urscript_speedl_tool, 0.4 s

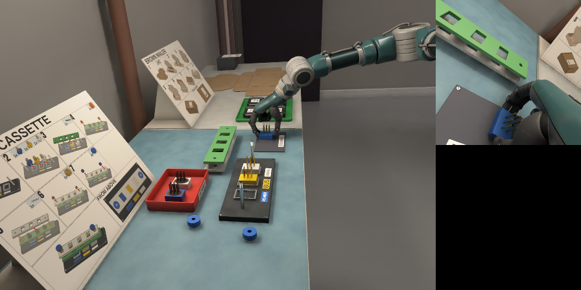R 118 449 1049, 0 100 0, -95 0 33, 39, tips 15 19 124, 23 74 125, 6 74 125, -10 40 63, -21 39 57. Base. Camera 1325, -4 42 91, 100 9 0

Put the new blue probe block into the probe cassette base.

speedl(in_tool([0.000, 0.000, -0.053, 0.00, 0.00, 0.00]), a=5)
rq_move(190)
set_thumb([-0.001, 0.003, 0.001])
set_index([-0.001, -0.003, 0.001])
set_middle([0.000, -0.003, 0.001])
set_ring([0.000, 0.000, -0.010])
set_little([0.002, 0.003, -0.006])
set_base([0.000, 0.000, 0.000])
